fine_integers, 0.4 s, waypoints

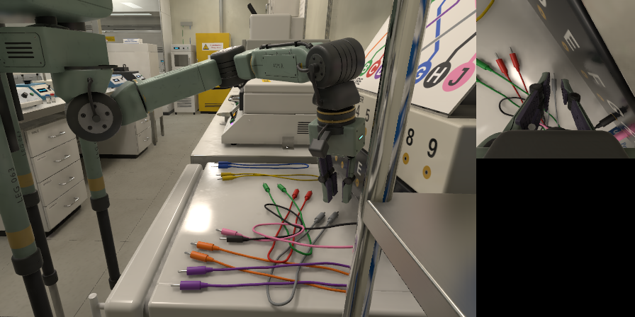R 770 -76 59, 16 12 -98, 83 -55 7, 20. Base. Camera 638 -609 309, -12 94 -33, 99 13 0
76969,-7616,5933,-27234,-14762,-3077,1987,0,0,0

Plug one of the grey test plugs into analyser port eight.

75430,-10025,5474,-28098,-15534,-3539,1588,1,1,0
